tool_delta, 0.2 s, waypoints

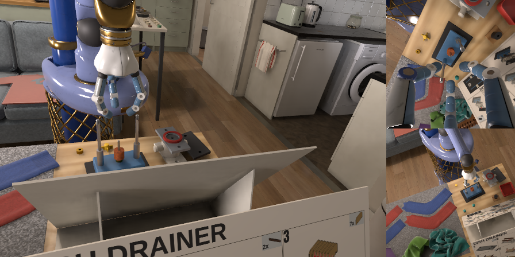R -138 295 544, 0 100 0, 46 0 -89, 38, tips 0 -27 146, 23 13 146, -23 14 146. Base. Camera 1285, 6 52 85, 99 -12 0

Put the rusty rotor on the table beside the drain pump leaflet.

R500500525500500500501t500500500i499499500m500500500 B500500500
